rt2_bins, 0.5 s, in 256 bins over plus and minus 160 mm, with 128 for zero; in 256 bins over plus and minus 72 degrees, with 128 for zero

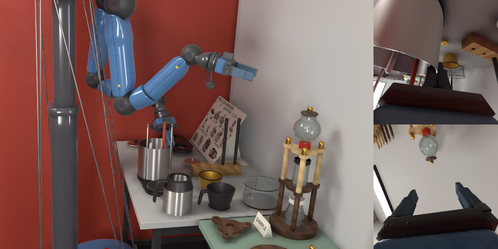R 509 -464 545, 85 -49 -21, 50 87 0, 94. L 340 -52 152, 17 -65 -74, 97 24 0, 7. Base. Camera -119 -1848 781, 27 92 -28, 96 -26 7

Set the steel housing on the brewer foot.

0 128 128 128 128 128 128 0 128 128 123 128 128 128 210 128 128 128
